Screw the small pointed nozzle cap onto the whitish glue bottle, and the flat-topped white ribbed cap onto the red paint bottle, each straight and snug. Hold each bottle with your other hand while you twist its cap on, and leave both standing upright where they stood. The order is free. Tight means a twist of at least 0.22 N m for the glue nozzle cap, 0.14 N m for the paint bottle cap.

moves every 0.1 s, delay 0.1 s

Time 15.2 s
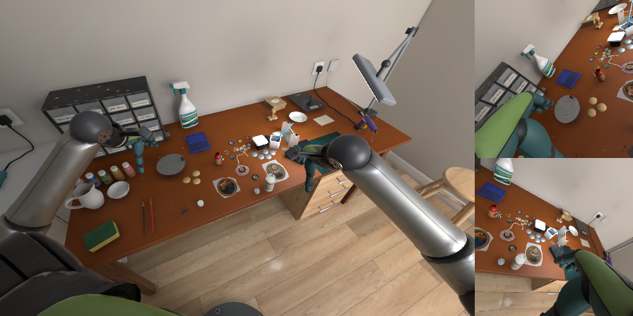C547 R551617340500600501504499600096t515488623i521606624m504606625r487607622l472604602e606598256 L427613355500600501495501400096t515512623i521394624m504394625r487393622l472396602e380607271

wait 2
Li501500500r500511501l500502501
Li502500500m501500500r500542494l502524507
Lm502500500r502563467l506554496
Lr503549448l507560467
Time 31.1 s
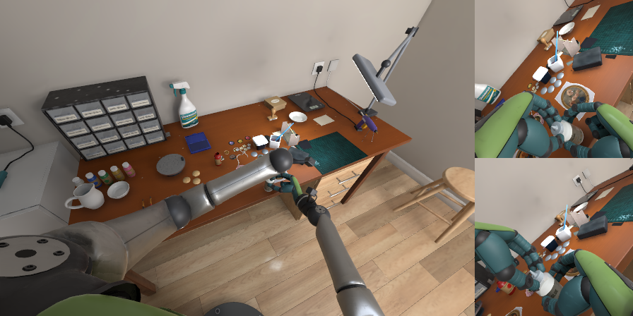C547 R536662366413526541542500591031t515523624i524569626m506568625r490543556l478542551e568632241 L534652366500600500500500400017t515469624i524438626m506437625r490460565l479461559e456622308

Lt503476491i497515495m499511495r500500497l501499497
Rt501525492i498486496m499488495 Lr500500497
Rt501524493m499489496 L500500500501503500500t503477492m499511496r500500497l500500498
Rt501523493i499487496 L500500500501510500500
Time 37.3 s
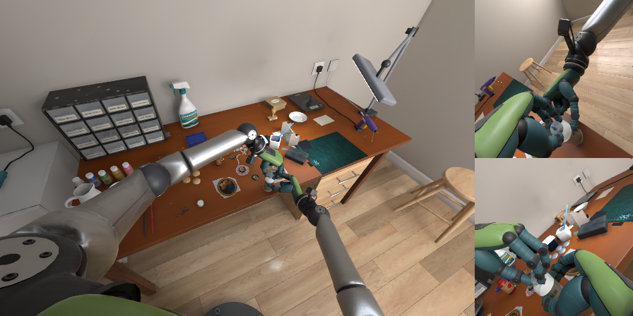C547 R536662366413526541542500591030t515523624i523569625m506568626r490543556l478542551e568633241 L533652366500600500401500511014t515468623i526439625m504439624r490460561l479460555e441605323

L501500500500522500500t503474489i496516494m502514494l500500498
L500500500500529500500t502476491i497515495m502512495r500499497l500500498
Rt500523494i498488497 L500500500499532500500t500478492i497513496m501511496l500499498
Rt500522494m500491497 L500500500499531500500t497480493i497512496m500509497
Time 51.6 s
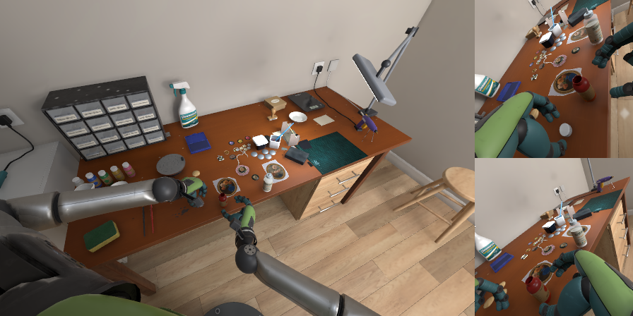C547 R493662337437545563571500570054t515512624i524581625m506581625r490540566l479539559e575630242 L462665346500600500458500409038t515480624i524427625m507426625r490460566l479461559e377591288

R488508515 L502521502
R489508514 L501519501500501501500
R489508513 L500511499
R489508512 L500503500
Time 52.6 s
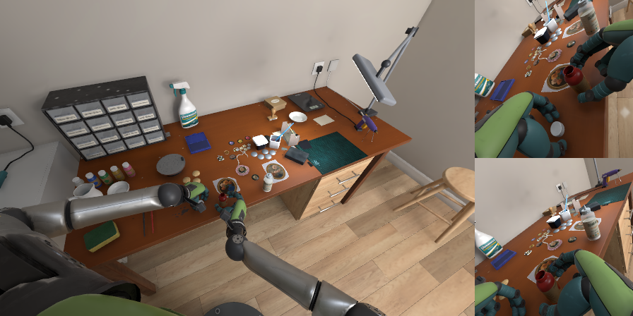C547 R486668346437545563571500570054t515512624i524581625m506581625r490540566l479539559e564630248 L462673347500600500457500410038t515480624i523427625m507427625r490460566l479461559e380598286

Rt500512500i500488500m500488500 Lt500489500i500511500m500511500
Rt500511500i500488500m500488500 L500500500t501485497i499506499m500506498r500500499l500500499
Rt500509500i500493500m500493500 Lt503471489i498513496m499513494r500500497l500500497
Rt500507500i500496500m500495500 Lt504462481i498518493m499518491
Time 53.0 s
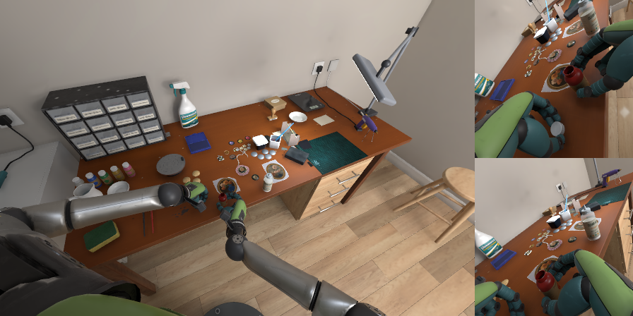C547 R486668346437545563571500570031t515523624i524569625m506569625r490540566l479539559e564630248 L462673347499600500457500410020t516470624i523436625m506436625r490460566l479461559e380598287

Rt500505499i499497499m500496499 Lt503466483i498519492m499519491r500500497l501500498
Rt502520494i498489497m499489496r500501498l500501498 Lt503467484i498520492r500500497l501499498
Rt504534486i497482494m499483492r500500497l501500497 Lm500519491l501499498
Rt504538483i497481493m499481491r500500497l501500497 Li497519493m500518492r500500497l500500498
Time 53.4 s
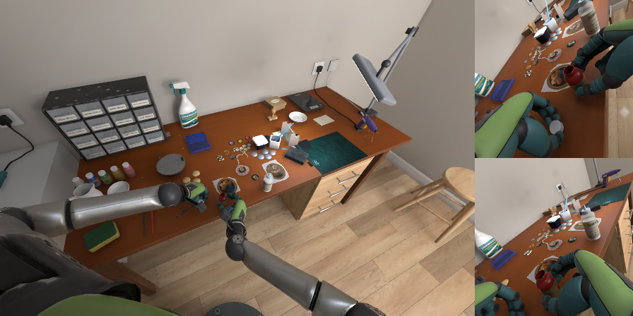C547 R486668346437545563571500570026t515525624i524567625m506567625r490540565l479539559e564630248 L462673347499600500457500410015t516466623i524436624m505436624r490460562l479460556e380598287

Rt504539483i497478493m499479491r500500497l501500497 Lt502469485i496517494l500500498
Rr500500497 Lt502471487i496515495m499516493r500499497l500500498
Ri498477492m500478491r500500497l500500498 Lt502473488i497514495m500515494l500499498
Rt503535485i498479493m501481492r500500497l500500498 L500498500t502475490i497513496m500514495r500499498
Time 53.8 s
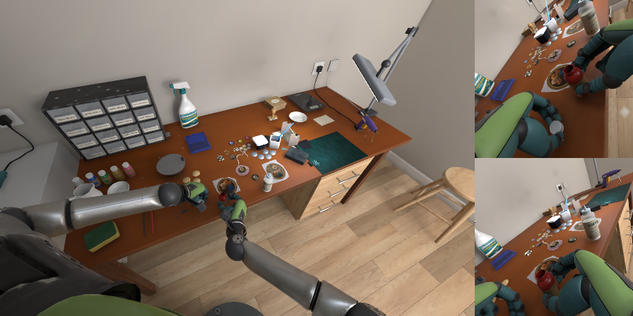C547 R486667346437545563571500570024t516527624i523566625m504565625r490540561l479539555e564630248 L462673347499600500457500410016t516467623i524437625m506436624r490460559l479460553e380598287

Rt503530489i499482495m501484494l500500498 L500490500t501477491r500499499l500499499
R500501500t502526492i499485496m500486495r500501498l500501498 L500480500500499500500t501478491i498513496m499513494
Rt501523493i499486496m500487495r500501498 L502466501500498500500t501479492i498512496r499499499
Rt501519495i498489497m500489497l500501499 L504455501500496500500t501480493i498511496m499512495r499499499e494477511
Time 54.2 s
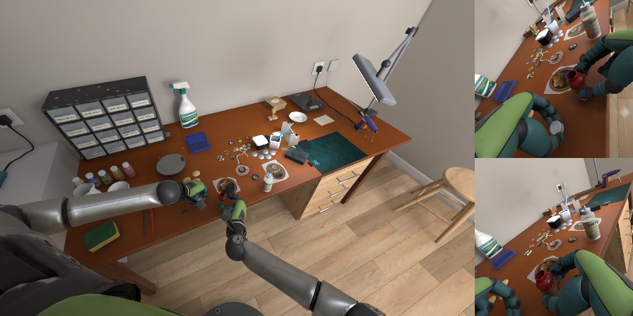C547 R486668346437545563571500570025t516525624i524565626m506565625r490540558l479540553e564630248 L462669347499600500458500409016t516467623i524436625m507436625r490459557l478458551e379595287

Rt501515497i498491498m500491498r499501499l500501499 L507452500500491500500m499511495r500499499
Rt500512497i498493498m499493498 L510455500500486500500t501478491r500499499
Rt500511498r500502499 L515471500499477500500t502476491m500512495
Rt500510498i499495498m500495498r500501500l500500501 L520487500499467500500t502473489i498513496m500513495
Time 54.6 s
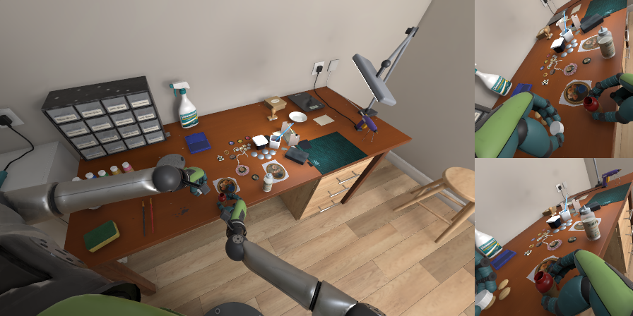C547 R486668346437545563571500570026t516523625i524564626m506564626r490541557l478541551e564630248 L465649347500600500470500405016t515468624i523437625m506437624r490458556l478458551e378590291

Rt500511498i499494499m500494498r500500502 L523497500500462501500t503470487i498515495m500515494
R500501500t500516496i499492498m500492497r500500501 L523500499500463501500m499515493
Rt501519496i499490498m499491497r500501500 L517501499500473501500t502471487
Rt501518496r500501499l500500499 L510501499500485501500t502473489i498514495m499514494
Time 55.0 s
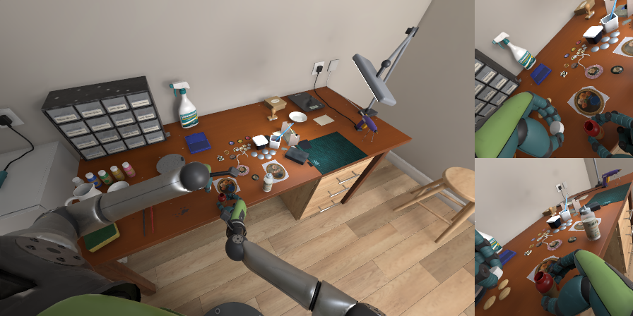C547 R486668346437545563571500570026t515523625i524564626m506564626r490542558l478541552e564630248 L474645347501600500522500402016t516468623i523437625m507436625r490457556l478458551e399613295

Ri499492497r500501498 L505501500500491501500
Rt500515497i499493498m500493498 L505501500500492501500t502475490i498513495m500513494
Rt500513497l501501499 L505501500500492501500t502476491i498512496m500512495
Rm500494498 L505501500500492501500t502477491e512504505
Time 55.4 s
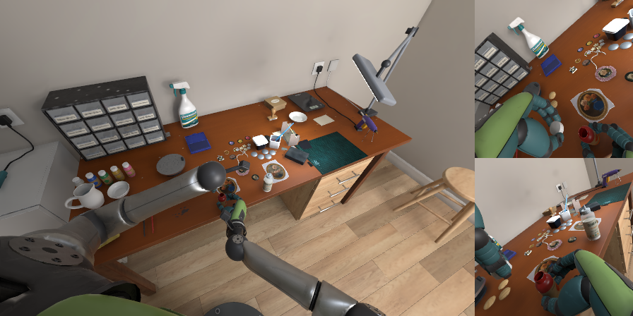C547 R486668346437545563571500570026t516523625i524564626m506564626r490543556l478541551e564630248 L477645347500600500540500408016t515468623i523437625m506437625r490457556l478458551e408619296

Ri499494499l501500500 L505500500500492500500t501478491i499511496e509498510
Rt500512498i499494498r500500501l500499501 L508499500500493499500m500511495e505490518
Rr500499501 L512499500500494499500e499466539
Rt500511498r500499501l500500501 L506500501500491500500t502476491i498511496m499512495e494445552
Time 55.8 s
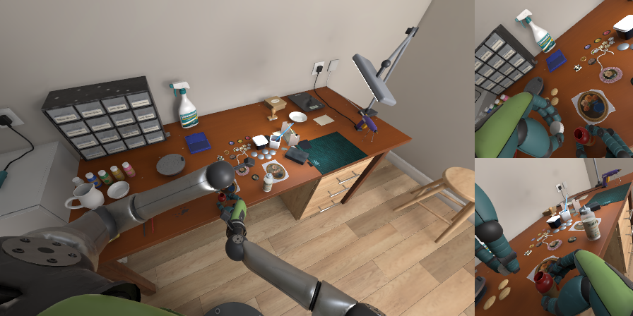C547 R486668346437545563571500570026t516523625i525564626m506564626r490543556l478541551e564630248 L480645347500600500550500414016t515468623i524437624m506436625r490457556l478458551e413619301

Rt500512498r500499501l501500501 L502502501499485501500t503474490i497512496m499513494e503446548
Rt500513498 L506504500499481500500e516454541
Rt500514497i499493498r499501500 L510505500499481500500e523463533
Rr499501499l500501499 L508510500499487500500e520480519
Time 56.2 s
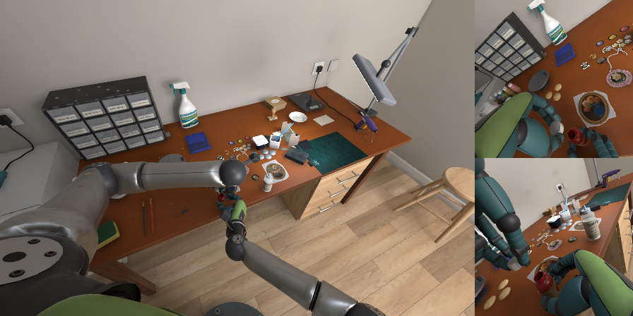C547 R486668346437545563571500570026t516523625i525564626m506564626r490542558l479541552e564630248 L483646347500600501567501426016t515468623i523437625m506436624r490457556l478458551e415597321

Rt500513498i499494499 L507514500499493500500t503473489i498513495m499514494e514497507
Rt500512498 L504510500
Rt500511498i499495499m500495498r500499501l501499501
Rt500510498r500499502l501499502 L500501500500500500500i499514495
